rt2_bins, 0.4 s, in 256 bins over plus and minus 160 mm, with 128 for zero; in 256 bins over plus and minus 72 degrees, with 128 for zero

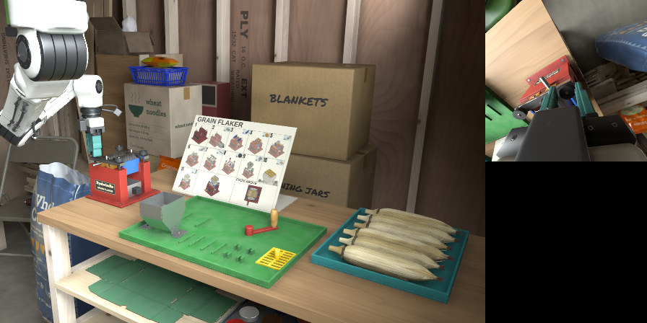R 731 389 163, 0 -1 -100, 34 94 -1, 36. Base. Camera -237 -798 544, 82 50 -27, 52 -85 2

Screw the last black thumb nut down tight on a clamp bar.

0 128 128 128 128 128 130 255 128 128 128
